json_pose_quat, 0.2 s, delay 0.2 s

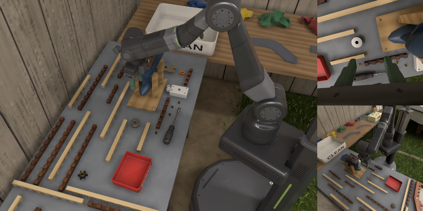R 565 206 224, 0 0 -100, 26 -97 0, 53. Base. Camera -104 866 1115, 43 -52 -74, -77 -64 0
{"arm": {"position": [0.565, 0.206, 0.224], "rotation": [0.002, 0.991, 0.132, 0.000], "gripper": 0.053}, "base": [0.000, 0.000, 0.000]}

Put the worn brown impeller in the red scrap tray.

{"arm": {"position": [0.602, 0.126, 0.298], "rotation": [0.001, 0.993, -0.122, -0.001]}}
